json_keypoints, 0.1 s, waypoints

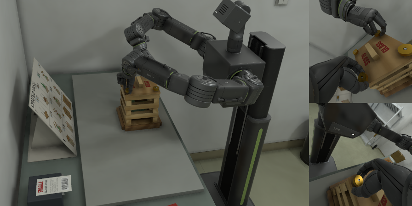R 405 -102 1056, 0 0 -100, -51 86 0, 32, tips 12 17 105, 20 61 105, 6 62 105, -8 34 55, -18 33 50. L 527 21 1055, 1 3 -100, -13 99 3, 21, tips 14 -22 104, 20 -56 105, 6 -55 105, -8 -34 50, -18 -33 45. Base. Camera 769 1275 1788, -24 -82 -53, -97 25 5
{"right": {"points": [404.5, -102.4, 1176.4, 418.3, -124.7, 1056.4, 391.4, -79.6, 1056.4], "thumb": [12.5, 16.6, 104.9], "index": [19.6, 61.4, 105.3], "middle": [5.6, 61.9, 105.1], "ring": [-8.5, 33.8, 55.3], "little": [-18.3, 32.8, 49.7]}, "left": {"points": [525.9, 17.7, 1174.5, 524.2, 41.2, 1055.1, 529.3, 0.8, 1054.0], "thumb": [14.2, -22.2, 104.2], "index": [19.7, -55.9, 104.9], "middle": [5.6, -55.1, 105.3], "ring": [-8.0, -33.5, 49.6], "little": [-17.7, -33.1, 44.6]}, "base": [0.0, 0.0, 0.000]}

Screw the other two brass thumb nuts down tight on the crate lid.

{"right": {"points": [405.6, -102.5, 1174.4, 419.8, -124.2, 1054.2, 389.5, -80.1, 1054.6], "thumb": [12.2, 15.6, 104.9], "index": [20.6, 61.1, 105.3], "middle": [5.6, 62.1, 105.1], "ring": [-8.5, 33.7, 55.0], "little": [-17.8, 32.4, 49.3]}, "left": {"points": [526.0, 20.4, 1175.4, 529.5, 32.5, 1055.4, 522.7, 7.3, 1055.5], "thumb": [12.3, -32.2, 101.2], "index": [19.1, -49.2, 103.6], "middle": [5.0, -48.5, 102.7], "ring": [-8.0, -34.0, 48.2], "little": [-17.8, -34.0, 43.3]}, "base": [0.4, 0.4, 0.000]}
